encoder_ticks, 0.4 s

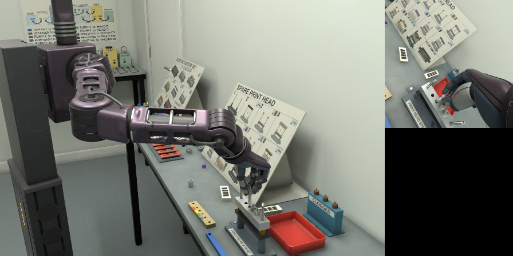R joints 102 118 -104 81 111 -58 -47, 245 -611 140, 1 -1 -100, 100 5 1, 5, tips 13 31 105, 20 48 105, 5 49 105, -8 36 47, -18 35 42. Torso joints 719. Base. Camera -289 -1178 559, 53 79 -33, 82 -57 -3
3213,3390,866,2971,3310,1391,1508,5,13,31,105,20,48,105,5,49,105,-8,36,47,-18,35,42,719,0,0,2048

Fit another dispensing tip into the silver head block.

3228,3384,823,2954,3326,1411,1486,0,14,41,102,19,43,103,5,44,103,-9,35,48,-18,35,42,719,0,0,2048
